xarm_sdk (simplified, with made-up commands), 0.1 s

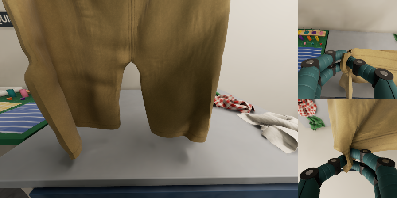R 426 -106 1262, 75 1 -66, 0 100 1, 0, tips 0 -7 142, 12 10 145, -12 10 145. L 431 190 1262, 75 0 -66, 1 -100 0, 0, tips 0 5 142, 12 -9 145, -12 -9 145. Base. Head 0 23. Camera 196 0 1002, 92 0 -39, 0 -100 0
right.set_servo_cartesian([425.9, -106.3, 1262.2, 179.5, 48.9, 179.8])
right.set_gripper_position(0)
right.move_thumb(0.0, -7.1, 142.4)
right.move_index(11.5, 9.9, 144.8)
right.move_middle(-11.5, 9.7, 144.9)
left.set_servo_cartesian([431.1, 190.3, 1262.1, 179.7, -48.7, 0.6])
left.set_gripper_position(0)
left.move_thumb(0.0, 4.7, 141.9)
left.move_index(11.5, -8.7, 145.0)
left.move_middle(-11.5, -8.6, 144.9)
base.move(0.0, 0.0, 0.0)
head.move(-0.1, 22.9)

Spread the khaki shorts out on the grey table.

right.set_servo_cartesian([425.7, -106.4, 1262.5, 179.5, 48.9, 179.8])
right.move_thumb(0.0, 11.8, 131.4)
right.move_index(11.5, -5.6, 137.7)
right.move_middle(-11.5, -7.6, 136.8)
left.set_servo_cartesian([431.1, 190.5, 1262.3, 179.7, -48.7, 0.6])
left.set_gripper_position(1)
left.move_thumb(0.0, -13.1, 131.5)
left.move_index(11.5, 7.7, 136.8)
left.move_middle(-11.5, 8.1, 136.8)
base.move(-0.2, 0.0, 0.0)
